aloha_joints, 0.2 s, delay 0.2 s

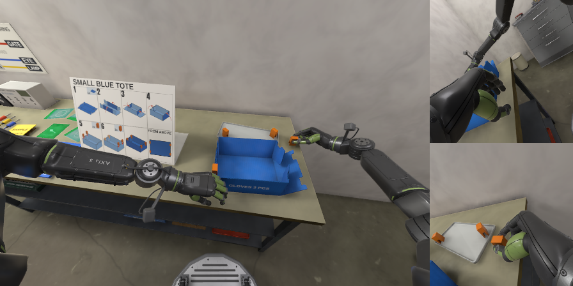R joints 40 55 -39 60 130 -46 -7, 596 -365 37, 15 86 -48, 98 -18 -1, 5, tips 15 31 124, 16 57 126, 7 45 63, -10 43 55, -22 42 51. L joints 94 45 -124 126 -31 7 101, 305 -1 43, -2 -42 -91, 1 91 -42, 31, tips 15 -24 124, 21 -69 125, 4 -70 125, -13 -70 121, -28 -72 109. Torso joints 371. Base. Head 0 46. Camera 103 -2 521, 70 0 -72, 0 -100 0
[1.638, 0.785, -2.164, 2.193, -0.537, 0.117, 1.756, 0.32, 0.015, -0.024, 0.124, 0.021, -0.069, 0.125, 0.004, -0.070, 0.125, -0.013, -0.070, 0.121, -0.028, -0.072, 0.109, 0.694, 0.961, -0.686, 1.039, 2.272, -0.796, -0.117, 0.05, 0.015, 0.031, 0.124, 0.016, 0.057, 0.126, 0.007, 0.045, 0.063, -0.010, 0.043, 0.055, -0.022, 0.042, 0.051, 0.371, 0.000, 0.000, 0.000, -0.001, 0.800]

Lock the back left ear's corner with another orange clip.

[1.638, 0.785, -2.164, 2.193, -0.537, 0.117, 1.756, 0.32, 0.015, -0.024, 0.124, 0.021, -0.070, 0.125, 0.004, -0.070, 0.125, -0.012, -0.069, 0.121, -0.028, -0.072, 0.109, 0.694, 0.961, -0.687, 1.039, 2.272, -0.796, -0.116, 0.16, 0.015, 0.021, 0.124, 0.015, 0.070, 0.125, 0.007, 0.045, 0.064, -0.010, 0.042, 0.056, -0.022, 0.042, 0.051, 0.371, 0.000, 0.000, 0.000, 0.000, 0.800]
